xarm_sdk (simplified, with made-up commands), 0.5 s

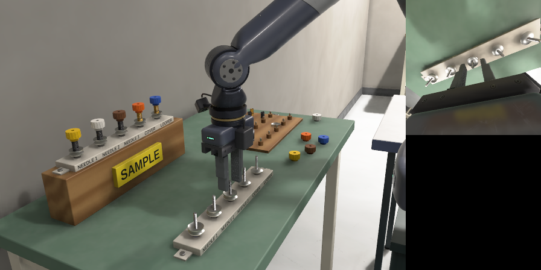R 447 319 59, 0 0 -100, -13 -99 0, 35. Base. Camera 123 930 410, 50 -80 -35, -86 -51 -5
arm.set_servo_cartesian([446.6, 318.9, 58.6, 179.9, -0.1, -7.2])
arm.set_gripper_position(270)
base.move(0.0, 0.0, 0.0)

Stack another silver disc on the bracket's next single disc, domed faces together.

arm.set_servo_cartesian([462.8, 229.6, 100.5, 180.2, -0.1, -1.5])
base.move(-0.1, 0.0, 0.0)
